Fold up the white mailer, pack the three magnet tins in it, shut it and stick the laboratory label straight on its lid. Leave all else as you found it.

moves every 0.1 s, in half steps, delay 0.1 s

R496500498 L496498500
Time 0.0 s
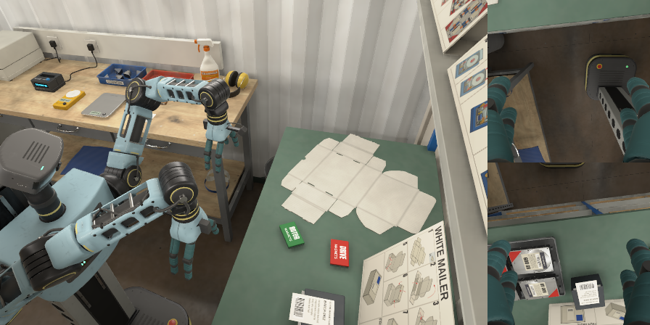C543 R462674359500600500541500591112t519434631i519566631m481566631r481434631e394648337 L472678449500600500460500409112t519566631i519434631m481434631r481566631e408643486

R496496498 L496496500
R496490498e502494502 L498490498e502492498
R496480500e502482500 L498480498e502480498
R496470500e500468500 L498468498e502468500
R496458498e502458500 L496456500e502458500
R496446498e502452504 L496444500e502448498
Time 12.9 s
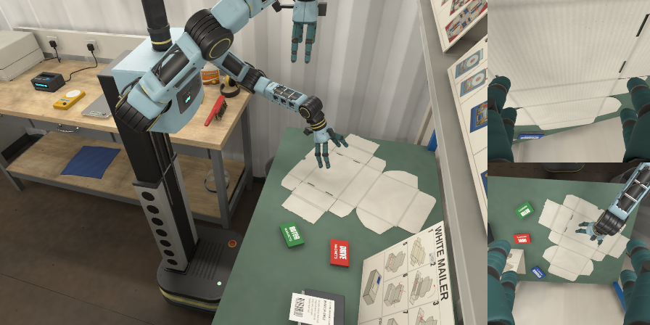C543 R536607479500600500525500597112t519434631i519566631m481566631r481434631e473581446 L575726498540588476566491575112t519566631i519434631m481434631r481566631e496674563

L503478518488498516500e518478516
L501484514492498512500
L499490507
hold
hold
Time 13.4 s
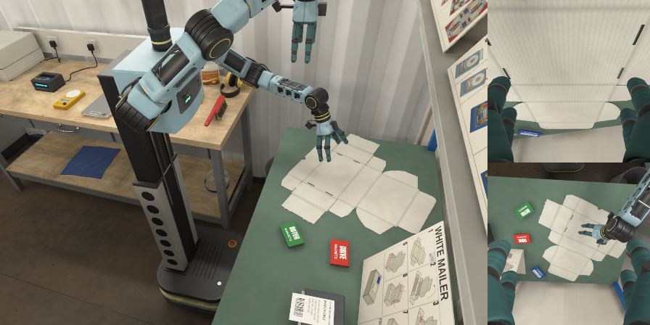C543 R536607479500600500525500597112t519434631i519566631m481566631r481434631e473581446 L576723501533590471565500576112t519566631i519434631m481434631r481566631e498671565

hold
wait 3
L496496499
hold
hold
hold
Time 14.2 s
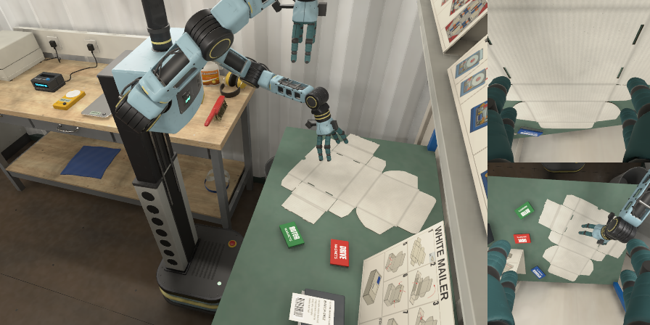C543 R536607479500600500525500597112t519434631i519566631m481566631r481434631e473581446 L576723501533590471565500576112t519566631i519434631m481434631r481566631e498671566

L497498497
R497506495499500502500
R501526487496500505500
R505562476491502511500
R508604460484502518500e535538472
R509648447476500524500e547558461
R501688438469494529500e556578451
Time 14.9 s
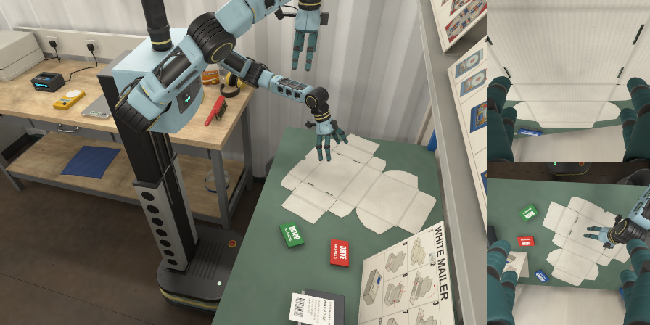C543 R538621474491599493525509596112t519434631i519566631m481566631r481434631e477586442 L575723501533590471565500576112t519566631i519434631m481434631r481566631e498671565

R490720433467488529500e561600442
R471742435465480528500e556620435
R451756444468470522500e550640430
R429758460474462515500e539662425
R411752478483456507500e523676425
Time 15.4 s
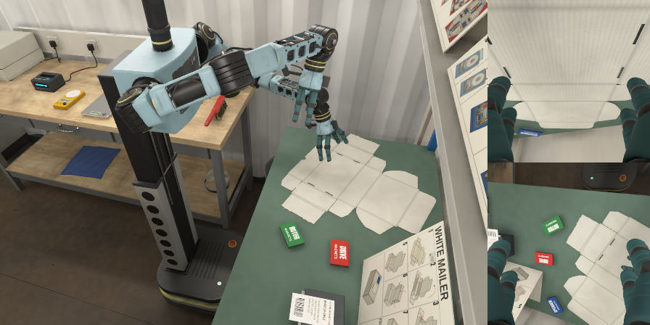C543 R534663462476592470510533594112t519434631i519566631m481566631r481434631e488609429 L576723501533590471565500576112t519566631i519434631m481434631r481566631e498671566

R397734500495454496500e500688426
R387710521509456487500e478690431
R381678540521462479500e454688434
R382642554532470472500e433678439
R385604562539480467500e417664446
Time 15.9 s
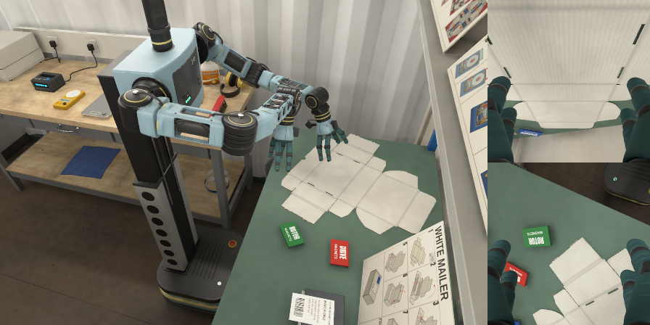C543 R512710466493594468483531594112t519434631i519566631m481566631r481434631e484646415 L576723501533590471565500576112t519566631i519434631m481434631r481566631e498671566

R397570561543488466500e406644453
R409540556543496466500e402622460
R424516548540504466500e404600467
R439498537536508471500e413578472
R454490526528510477500e428558480
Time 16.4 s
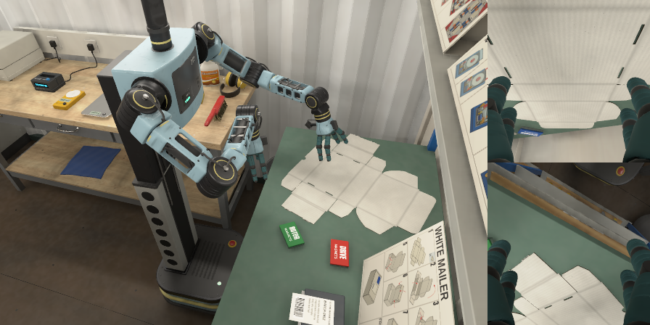C543 R495719477516599494484509598112t519434631i519566631m481566631r481434631e466670407 L575723501533590471565500576112t519566631i519434631m481434631r481566631e498671565

R467488516520508483500e444540486
R478492510512504489500e465524491
R489494504
R493498502503502497500
hold
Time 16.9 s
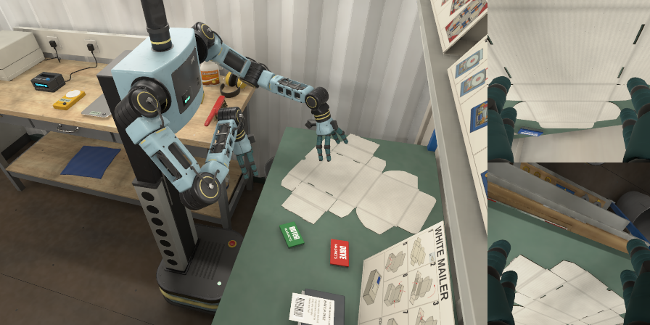C543 R491717480524597503488500599112t519434631i519566631m481566631r481434631e458675406 L576723501533590471565500576112t519566631i519434631m481434631r481566631e498671565

L497498500
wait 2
R498498499
hold
E488503
E462511
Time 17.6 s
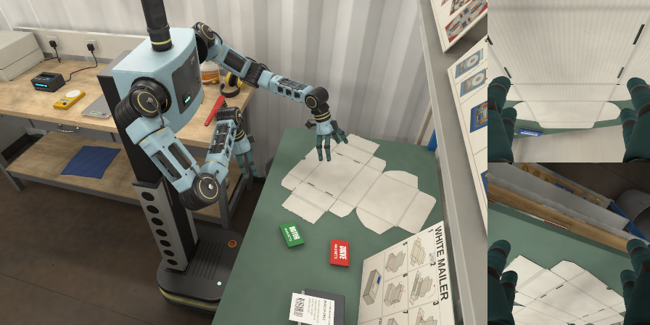C543 R491717480524597503489500599112t519434631i519566631m481566631r481434631e458675406 L575723501533590471565500576112t519566631i519434631m481434631r481566631e498671565

E428522
E398531
E381536
E383536
E403530
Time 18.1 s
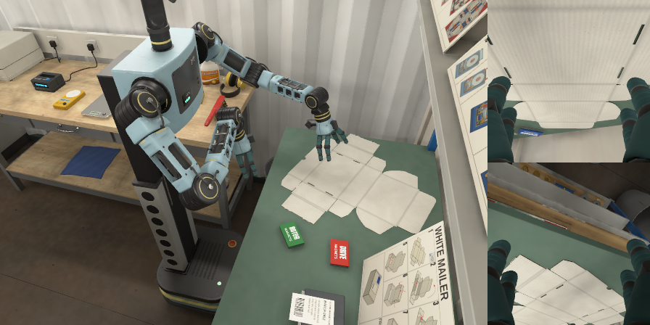C543 R491717480524597503489500599112t519434631i519566631m481566631r481434631e458675406 L576723501533590471565500576112t519566631i519434631m481434631r481566631e498671565

E438519
hold
hold
hold
hold
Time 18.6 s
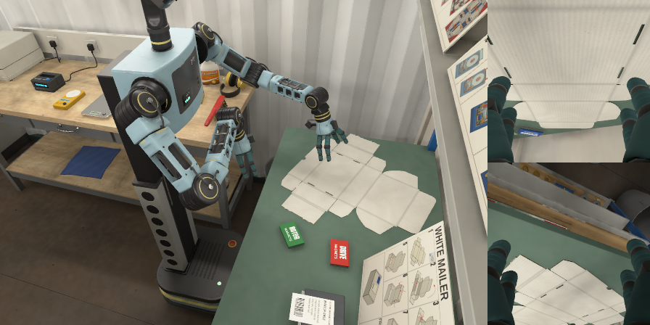C543 R491717480524597503489500599112t519434631i519566631m481566631r481434631e458675406 L575723501533590471565500576112t519566631i519434631m481434631r481566631e498671565

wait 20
L496522508498500498500
L496546516
L496566522498498496500
L496574524498498496500
L496580522496498496500
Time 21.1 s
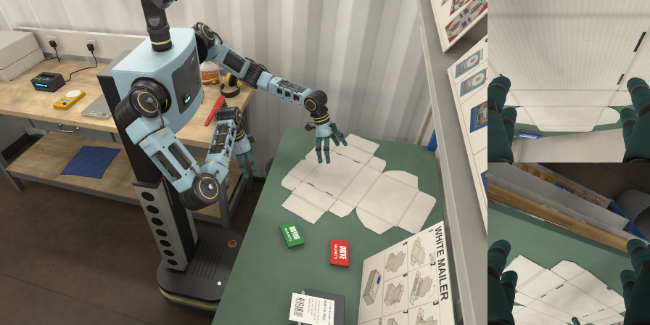C543 R491717480524597503489500599112t519434631i519566631m481566631r481434631e458675406 L576731504534589470565500576112t519566631i519434631m481434631r481566631e496673566

L494580518
L494564512
L496544506
L496528502
L494520502
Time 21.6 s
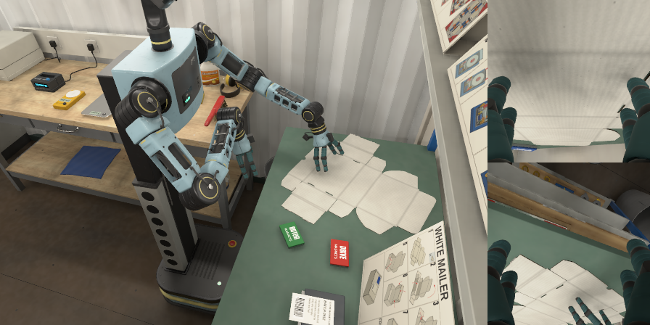C543 R491717480524597502489500599112t519434631i519566631m481566631r481434631e458675406 L575743506535588469565501576112t519566631i519434631m481434631r481566631e494676564

L482512504502496500500
L464506510504490502500
L438504516506482506500
L414504524508476510500
L394504528508472514500
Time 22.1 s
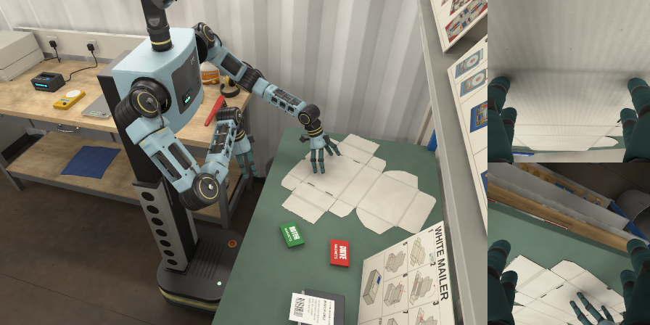C543 R491717480524597503489500599112t519434631i519566631m481566631r481434631e458675406 L568745508536590474559500581112t518567631i519433631m481434631r481566631e490678569

L380504533510468516500
L372504533510466518500
L372504535508464518500t501498501
L378504533508466518500i500501501
L390504528506470516500t500499500
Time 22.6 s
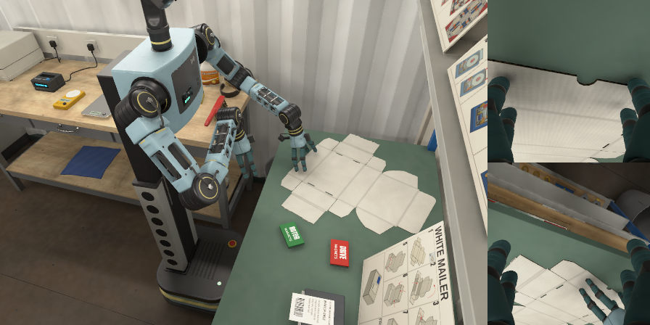C543 R491717480524597503489500599112t519434631i519566631m481566631r481434631e458675406 L544745515530594486539501592112t519566631i519433631m481434631r481566631e478680579

L422502520506480512500i500502501
L456496510504488508500t500501500i500501500
L486476502504494510500
L502456498504498514500
L506456496504500514500i500499500
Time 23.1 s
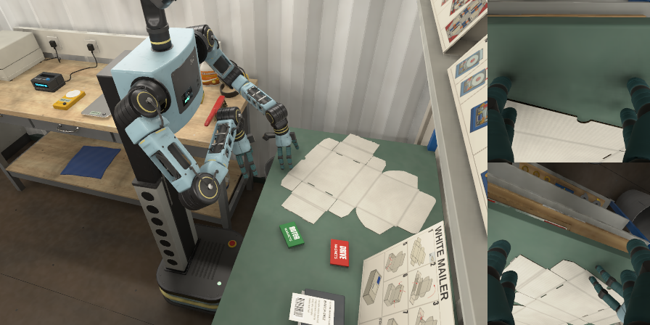C543 R491717480524597503489500599112t519434631i519566631m481566631r481434631e458675406 L535744518525597492530500595112t519566631i519435631m481434631r481566631e475680582

hold
hold
hold
hold
hold
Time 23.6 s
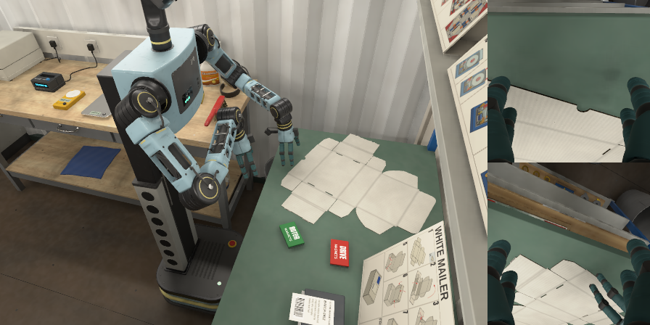C543 R491717480524597503489500599112t519434631i519566631m481566631r481434631e458675406 L536740518520598493530500595112t519567631i519434631m481434631r481566631e477679581

R538508488502504496500 L530494510496500496500
R578516476504510490500 L560490522494502490500
R612524464506514486500 L584488532490502486500
R626526459506516484500 L594486534488502484500
R630526457506518482500 L596486536488502484500
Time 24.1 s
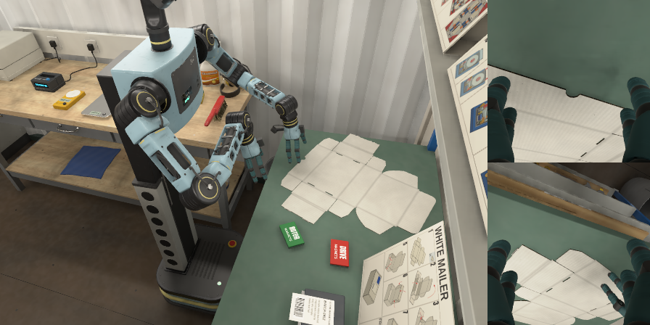C543 R506721476529596503495499600112t519434631i519566631m481566631r481434631e459673404 L547738521525596489531503595112t519566631i519434631m481434631r481566631e480677582

R630524457506518482500 L596484536488502484500
R630524457506518482500 L594484536488502484500
R630524457506518482500 L596484536488502484500
R630524457506518482500 L596486536488502484500
R630524457506518482500 L596484536488502482500
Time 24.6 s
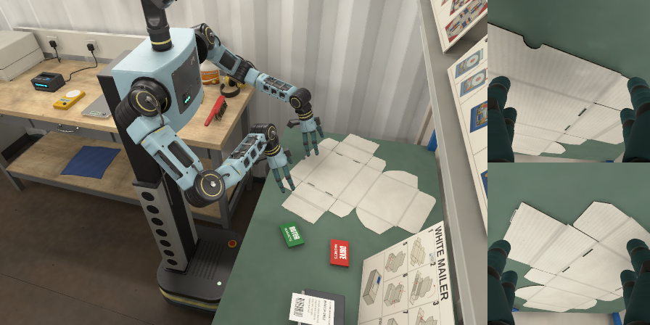C543 R532726468539592502507495600112t519434631i519566631m481566631r481434631e463672406 L567736528534592480533508594112t519566631i519434631m481434631r481566631e485675581

R630524457506518480500 L596484534488504482500
R630524457506518480500 L592490534488502482500
R628524459506518480500 L582514530488502482500
R624528459504518482500 L564540526490502482500
R608544464504514484500 L542550516
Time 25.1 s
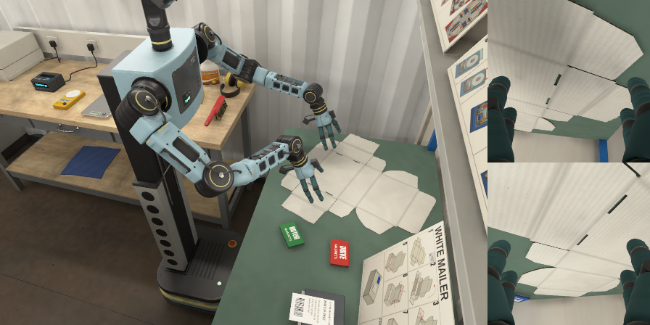C543 R558731459550587499518490598112t519434631i519566631m481566631r481434631e470670415 L585737534543586471537512592112t519566631i519434631m481434631r481566631e491673576

R586562470502510488500 L520544506
R552562480502506492500 L506528500
R522550490 L498514498
R502530496
hold
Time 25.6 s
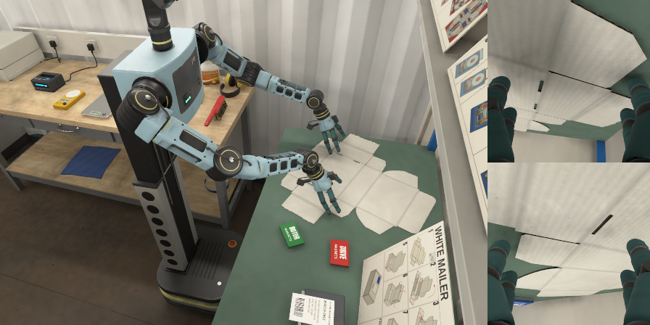C543 R569742456554584498522488597112t519434631i519566631m481566631r481434631e474668427 L588743535545584470537512592112t519567631i519434631m481434631r481566631e492674573

hold
hold
Lt500499500
R498498500
hold
hold
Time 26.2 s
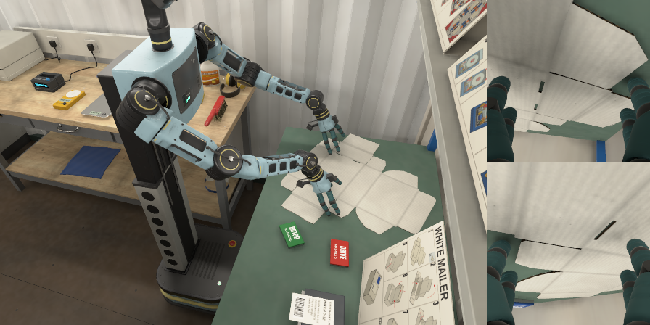C543 R569743455554584498522488597112t519434631i519566631m481566631r481434631e474668427 L588743535545584471537512592112t519566631i519434631m481434631r481566631e492674572

R496500512 L496498492
R496500524 L490500486
R492500524 L476500490
R488500518 L458500500500500502500
R482500512502500502500 L434500512502500504500
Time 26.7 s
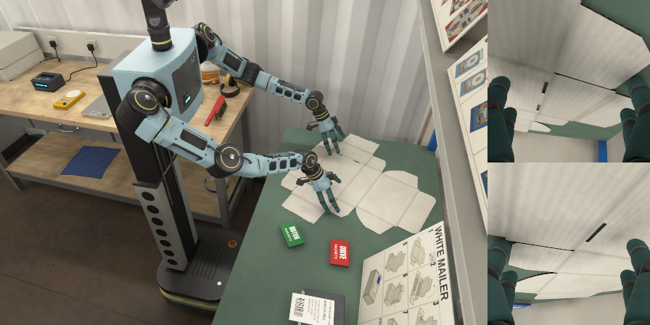C543 R569743459554584498522488597112t518433631i519566631m481566631r481434631e474668430 L586743533546584471537512592112t518566631i519434631m481434631r481566631e490675574

R478498510502500504500 L410500520502500506500t500499500
R474498512 L390500524502500508500
R472498514502500504500t501502501 L378500527502500510500e422496574
R470498518502500506500 L370500527502500510500
R470498520t501502501 L368500527502500510500
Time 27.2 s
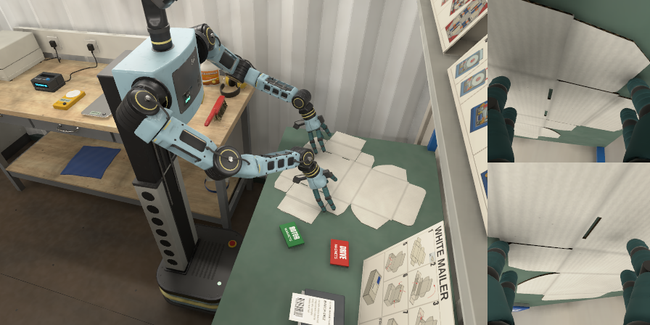C543 R565743461552585498522488597112t518433631i519566631m481566631r481434631e473670428 L568743538542586473536511592112t518566631i519434631m481434631r481566631e477675588

R470500520502500506500 L368500523500500510500t501499500
R472500520502500506500 L372500521500500510500
R474500520504500506500 L380500517500500510500
R476500522t500502501 L392500514502502510500
R480500518502502504500e500498502 L414500510t500499501
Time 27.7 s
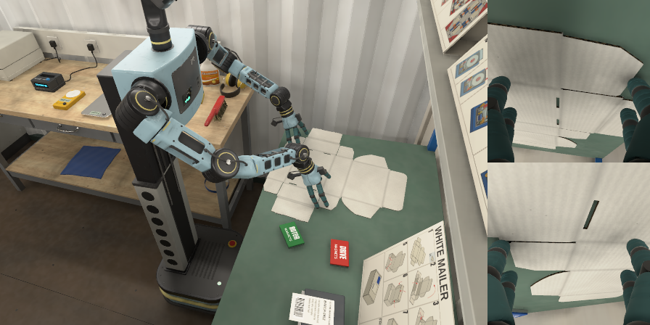C543 R560743466548588500522488597112t519434631i519566631m481566631r481434631e471671427 L543743543538589474535512593112t519566630i519434631m481434631r481566631e464667601

R484500514t500502500 L436500508500502506500
L460500506500500504500
L482496506500500504500
R498498500502500500500 L508480504
L536464502e520498498
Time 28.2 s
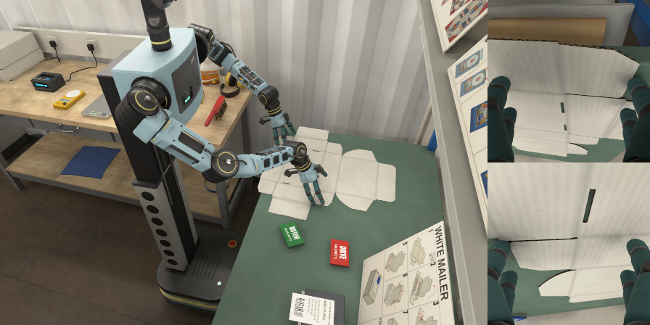C543 R558743468547588499523488597112t518434631i519566631m481566631r481434631e472671427 L534743545535590475535513593112t518566631i519434631m481434631r481566631e461663605

L572456492e538518478
L602460476500500498500
R498500498 L626472463t500501500
L636484457498500496500
Rt501500501 L640490453
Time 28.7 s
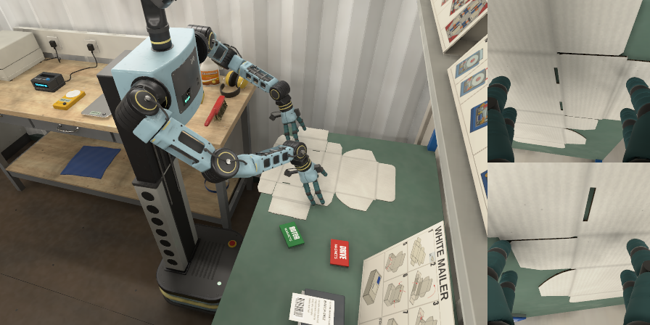C543 R558743468547588500523488596112t519435631i519566631m481566631r481434631e472671427 L551737542534590474535513593112t519566631i519434631m481434631r481566631e472670596

L640496453498500494500
L634512455
L622526459
L584526470
hold
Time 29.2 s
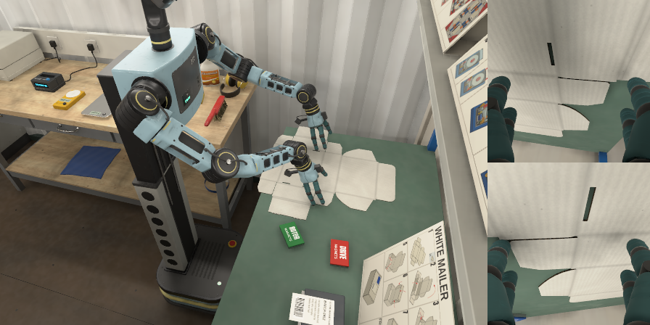C543 R558743468547588500523488597112t519434632i519566631m481566631r481434631e472671427 L579739533536589473536514592112t519566631i519434631m481434631r481566631e490674577

hold
hold
Rt500500499
hold
L500500498
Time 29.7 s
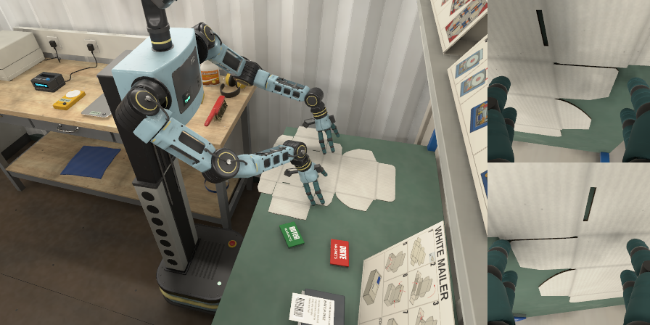C543 R558743468547588500523488597112t519434631i519566631m481566631r481434631e472671427 L581740532537589473536513592112t519566631i519434631m481434631r481566631e491674574

R500500498502502500500 L500510496500502498500
R500500496502504502500 L498518494500504496500
L490518492
R494500498t500500501 L478512492500504500500
R476500502502500506500 L462504496502500506500
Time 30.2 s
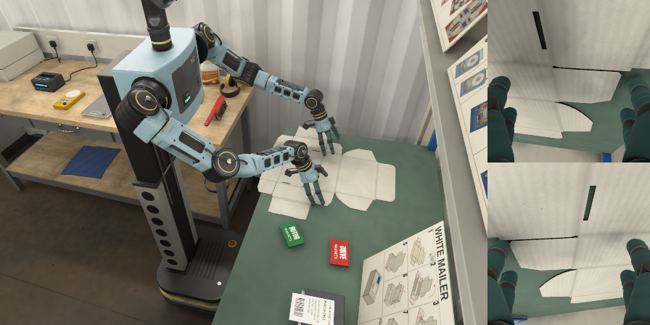C543 R558743468546589499525488596112t519434631i519566631m481566631r481434631e472671428 L580743531537589472538513592112t519567631i519434631m481434631r481566631e491675574

R458500504504498514500 L446500502504498514500
R446500504508498520500 L434500506506496520500t500499500
R440500506508498522500t500501500 L428500508506496524500
R436500500508498522500 L428500504506498522500
R434500496506498518500 L430502496506498520500
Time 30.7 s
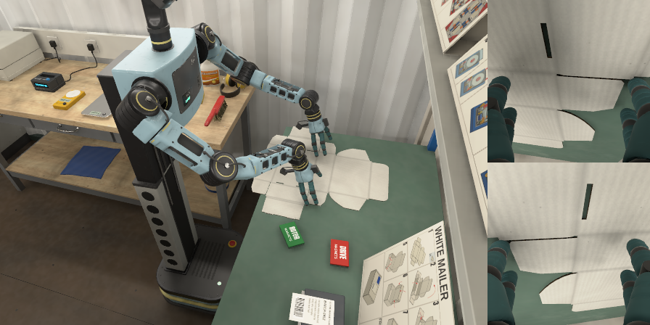C543 R549744469536593503525487596112t518434631i519566631m481566631r481434631e469673423 L569743532527593477534513593112t518567631i519434631m481434631r481566631e486675579

R434502490506498516500 L432500492506500516500t501498500
R436502488504500514500 L434500490504500514500
R450500492504500510500 L450500492502500510500
R468496496t501501500 L468496496
R482472500500498504500 L484472494502500506500t500499501
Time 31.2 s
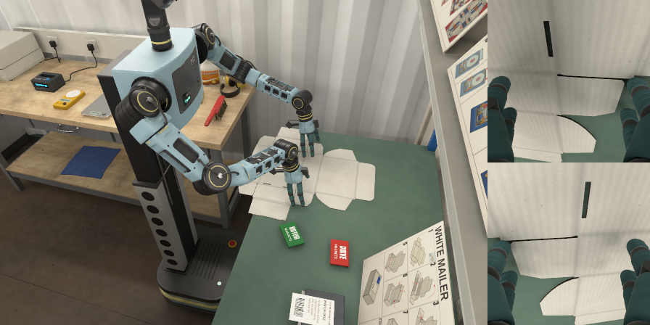C543 R538744468528596506526486596112t518434631i519566631m481566631r481434631e465675417 L558744531520596479533513593112t519565631i519434631m481434631r481566631e483675582

R486448502500496502500t501504500i500496500m500496500r500504500 L486450488504500506500
R468444508498484502500t500507502i500489503m500489503r500511503 L464450468510500510500t500500501
R440458516494474502500t500516504i500475505m500475505r500525505 L436468446518498518500t500501500
R412476524492462504500t500504499i500497499m500497499r500503499 L410490428524498524500
R396488528492456504500i500502497m500502497r500498497 L398508420528498526500
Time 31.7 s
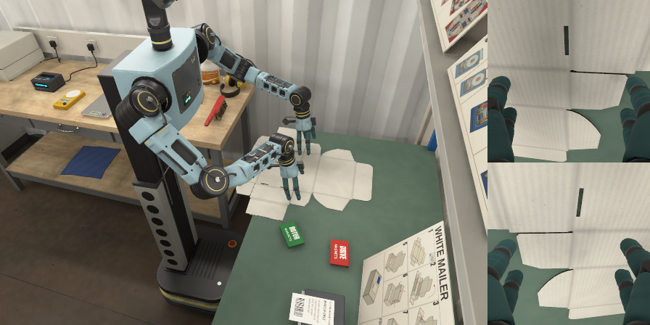C543 R532736470526596507517488598090t519445634i519552635m481552635r481448635e463675412 L551737527513598485532510594112t519565631i519434631m481434631r481566631e484675581

R390494532492452504500t500497497i500507496m500507496r500493496 L410538430524498524500
R386498534490450504500t500502499i500500498m500500498r500500498e482502476 L432562446520500518500
R384498536490450504500t500505500i500496499m500496499r500504499 L458562468512500512500
R384498534490450506500t500505500i500490500m500490500r500510500 L478546484
R386498536490450506500t500505500i500495500m500495500r500505500 L490530494
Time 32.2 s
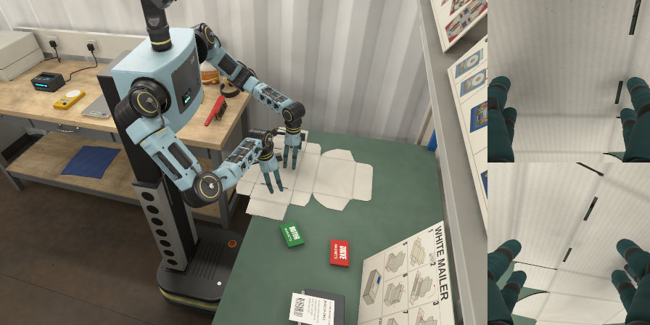C543 R511735477522597508485495599091t519447631i519554631m481554631r481446631e459676407 L537746516500600500530500595112t519566631i519434631m481434631r481566631e485680572

R390500534488452504500t500505500i500494500m500494500r500506500 L494520498
R402502534488452502500t500505500i500495500m500495500r500505500 L496520500
R418506534486452500500t500505500i500495500m500495500r500505500 L496520500
R440508532482454498500t500505498i500495497m500495497r500505497
R458510532480456494500t500505495i500495494m500495494r500505494 Lt500498501i500501499r500498501
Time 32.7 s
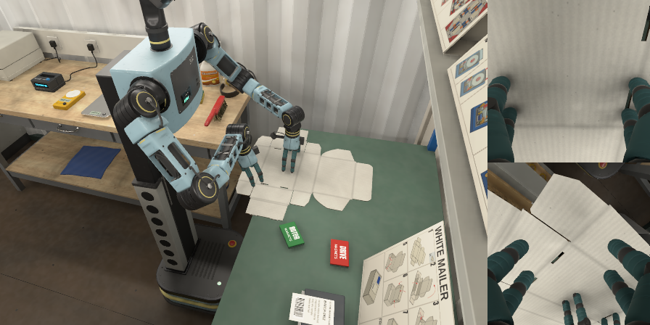C543 R490735484518598506451504587073t519455631i519545631m481545631r481455631e458677408 L536747516500600499530501595112t519568630i519434631m481434631r481567630e485680571

R474512530478458492500t500506491i500494491m500494491r500506491 Lt500497501
R484514530478458490500t500506499i500492500m500492500r500508500
R490514530476458488500t500513498i500481497m500481497r500519497 Lr500497501
R492514528476458486500t500505493i500495493m500495493r500505493 Lt499496501
R492514528476458486500t500501492i500500492m500500492r500500492 Lt499496502i500501501r500496502
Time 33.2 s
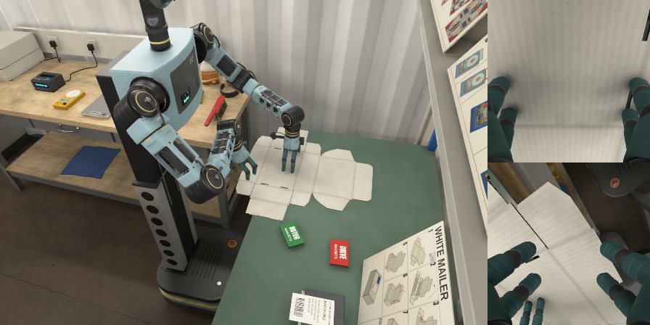C543 R486738490525597496429520568045t519468624i519529624m481529624r481471624e463677417 L536747516500600500530500595112t519567630i519434630m481434631r481567630e485680571

R490516528476458486500t500498493i500505493m500505493r500495493 L496518500
R492516528476458486500t500503494i500500494m500500494r500500494 Lt500496502
R492516530478458488500t500504499i500495499m500496499r500505499
R492516528478458488500t499510497i500485495m500485495r500515495 Lt500495501i500501501
R492514526478460488500t499502499i500497499m500497499r500503499 Lt500495502
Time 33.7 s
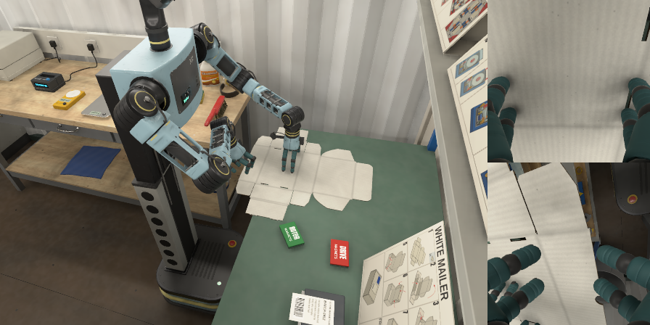C543 R485741496535593489416536540042t519471616i519528616m481529616r481472616e467676427 L536747516501600500530500595112t518567631i519433630m481434631r481567631e485680571

R494510518484472490500t500507496i500490495m500489495r500510495 Li500501502r500496502
Rt500499499i500502499m500502499r500498499 Lr500496501
Rt500505497i500492495m500492495r500508495 Lt500495502i500502501
Rt500499499i500502499m500502499r500498499 Lm500501501r500496501
R502500500500498500500t500504497i500495496m500495496r500505496 Li500503501r500496501
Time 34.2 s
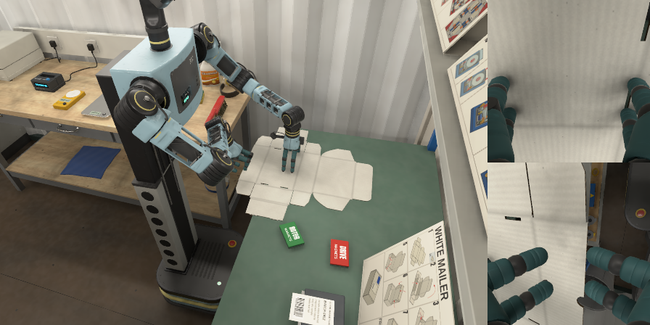C543 R484742498541591487414542527029t519476613i519521612m481522612r481479612e468675431 L536747516500600500530500595112t518566631i519433631m481433631r481566631e485680571

Rt500496501i500507501m500507501r500493501
Rt500496501
R500500498 Li500503501
R500502498
R500524496500500498500i500502500r500498500 Lr500496502
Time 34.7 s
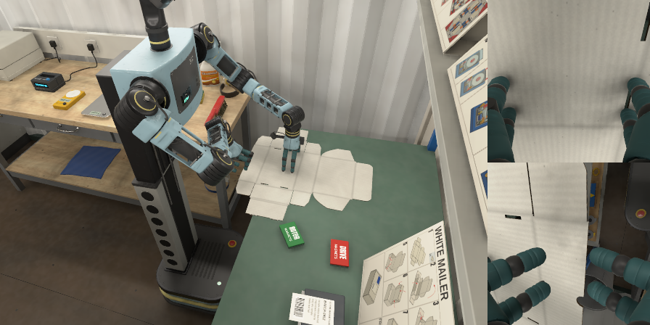C543 R484742498541591488413542526039t519472613i519527613m481527613r481473613e468675431 L536747516500600500530500595112t518566631i519433631m481433631r481566631e485680571

R504550494500500496500m500501500 Lt500495502i500504501m500502501
R522562488498500496500
R538556482498500496500 Lr500495502
R540522484500500498500
R528486488502500502500 Lt500494502m500502500
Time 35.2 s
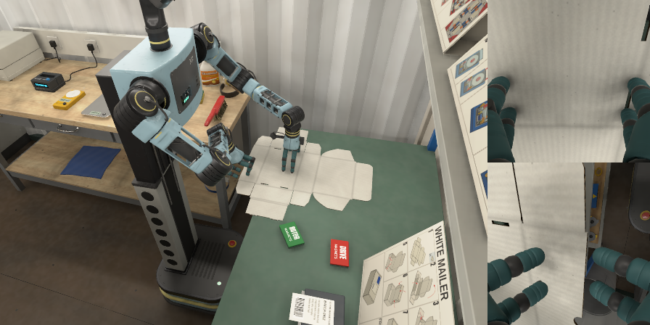C543 R488751497543589486414545526040t519472613i519528612m481528613r481472612e466677432 L536747516500600500530500595112t518567631i519434631m481434631r481567631e485680571

R524452492504500506500
R526432490504500510500 Li500504502
R540424486504500512500
R552428484502500512500i500499499 Lt501494502
R566440482502500510500
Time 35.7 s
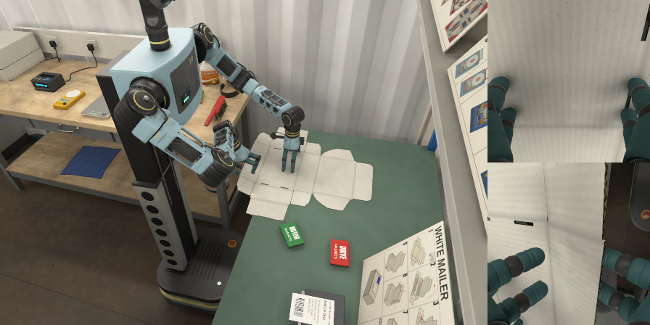C543 R493742495538592489412540527041t519472613i519529613m481529613r481472612e471672426 L536747516500600500530500595112t518566631i519433631m481434630r481567631e485680571

R576454478502500508500m500498498 Lm500502501
R584472476i500498498 Lt500494502i500505502r500494502
R586488474m500498498
R586508476
R580524476 Lm500503502
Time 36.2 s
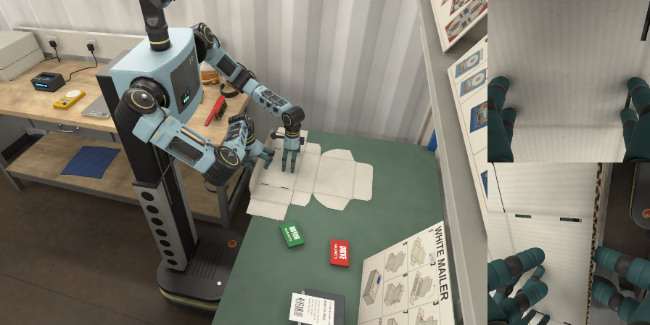C543 R507735490534593490411536527040t519472613i519528612m481528612r481472612e474667423 L536747516500600500530500595112t519566631i519433631m481433630r481566631e485680571

R570540478 Li500506502
R558548482
R542546486
R528534490m500501501
R510508496i500502502
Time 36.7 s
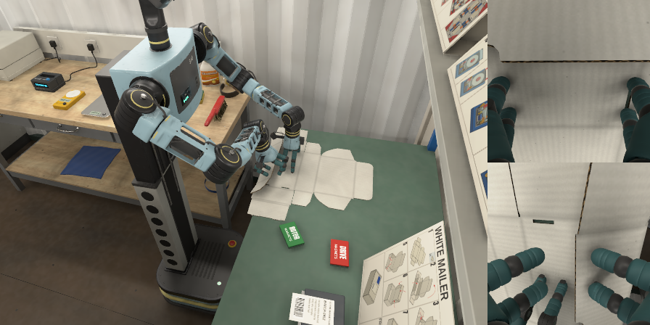C543 R517741487533594490410535527037t519472613i519525610m481525609r481472612e475667425 L536747516501600500529500596112t519566631i519434631m481434631r481566631e485680571

R486478504i500503503m500504504 Lt500495503i500505502m500503501r500494503
R450460514i500504504m500505505e504494488
R414454524 Lt500494503
R386464530m500503503
R378478532500504500500t500498502i500502502m500504504r500498502 Lr500494502
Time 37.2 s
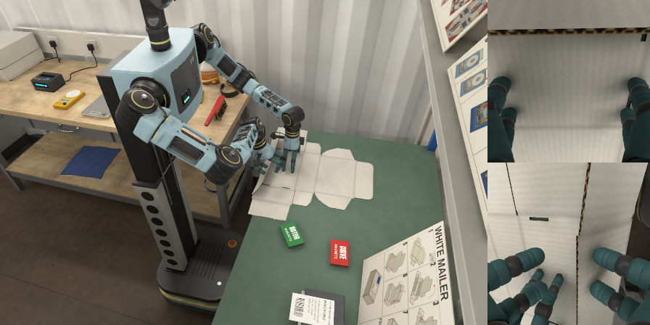C543 R510736490534593490411536527040t519472613i519529613m481529613r481472612e475667423 L536747515500600500530500595112t519566632i519434631m481434631r481566631e485680571

R396488522504512506500m500502502 Lt500494502
R420490510510522512500t500495503i500504503m500503502r500495504
R444490498516530520500
R458488490518534524500t500494504i500506504m500504503r500494504 Lt500494501
R466488486520536526500
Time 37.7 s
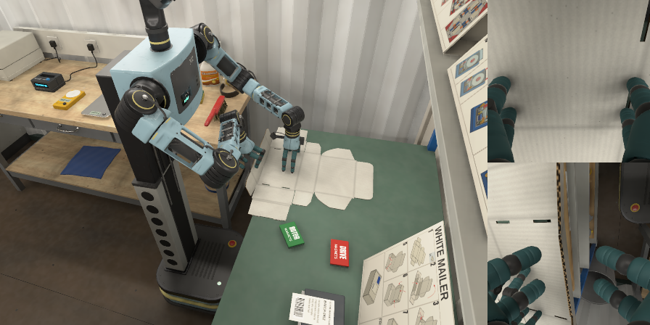C543 R492733493528596492413529540049t519467616i519533616m481533616r481467616e471671421 L536747515500600500530500595112t519566632i519434631m481434631r481566631e485680571

R470488484520538526500t500495505i500506505m500505505r500495505
R470488484522538526500 Li500504502
R470488484522538526500t500497504i500504506m500504506r500496506
R470488484522536526500t500497504m500503504 Lt500495502
R472488484522536526500t500497505i500503506m500504506r500496506 Lr500494501
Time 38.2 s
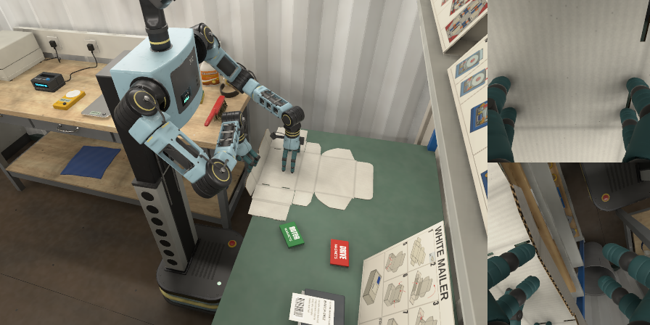C543 R485730490510599502423506564063t519461622i519540623m481539623r481461623e465674414 L536747516501600500530500595112t519565631i519434631m481434631r481566631e485680571

R472488484522536526500t500497506i500502505
R472490484522538528500t500498505i500503506m500503506r500497506
R472490484522538526500t500498505 Li500505502m500504501
R472490484522538526500t500497503i500503503m500503503r500497503 Lr500495502
R474494484522538524500
